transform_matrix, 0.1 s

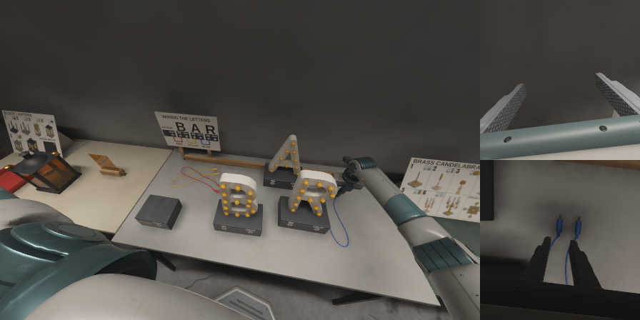R 749 -248 61, 16 3 -99, 16 -99 0, 34. L 373 464 838, 98 -21 -7, -21 -98 -6, 128. Base. Camera 130 32 781, 66 26 -71, 37 -93 0
right matrix: 0.973 0.164 0.160 0.749 0.161 -0.986 0.031 -0.248 0.163 -0.005 -0.987 0.061; gripper: 0.034
left matrix: 0.058 -0.213 0.975 0.373 -0.070 -0.975 -0.209 0.464 0.996 -0.057 -0.071 0.838; gripper: 0.128
base: 0.000 0.000 0.000

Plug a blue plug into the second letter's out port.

right matrix: 0.968 0.195 0.158 0.767 0.192 -0.981 0.035 -0.240 0.162 -0.004 -0.987 0.037
left matrix: 0.058 -0.213 0.975 0.373 -0.071 -0.975 -0.209 0.464 0.996 -0.057 -0.071 0.838
